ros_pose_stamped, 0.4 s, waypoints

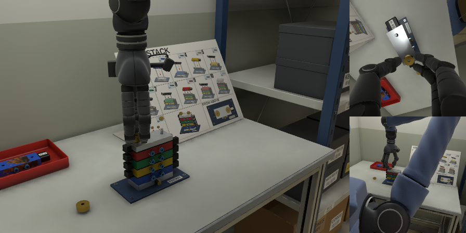R 645 -110 144, 0 0 -100, -78 62 0, 29, tips 0 -27 176, 15 25 178, -15 25 178. Base. Camera 152 331 427, 61 -71 -36, -76 -65 0
pose: {position: {x: 0.6447, y: -0.1098, z: 0.1438}, orientation: {x: -0.434, y: 0.901, z: -0.001, w: 0.002}}
gripper: {position: 0.0293}
thumb: {thumb_x: 0.0000, thumb_y: -0.0268, thumb_z: 0.1765}
index: {index_x: 0.0152, index_y: 0.0250, index_z: 0.1777}
middle: {middle_x: -0.0152, middle_y: 0.0250, middle_z: 0.1781}
base: {forward: 0.0000, left: 0.0000, turn_left: 0.000}

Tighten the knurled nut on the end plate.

pose: {position: {x: 0.6453, y: -0.1071, z: 0.1437}, orientation: {x: -0.750, y: 0.661, z: -0.002, w: 0.001}}
gripper: {position: 0.0289}
thumb: {thumb_x: 0.0000, thumb_y: -0.0265, thumb_z: 0.1764}
index: {index_x: 0.0152, index_y: 0.0251, index_z: 0.1776}
middle: {middle_x: -0.0152, middle_y: 0.0249, middle_z: 0.1781}
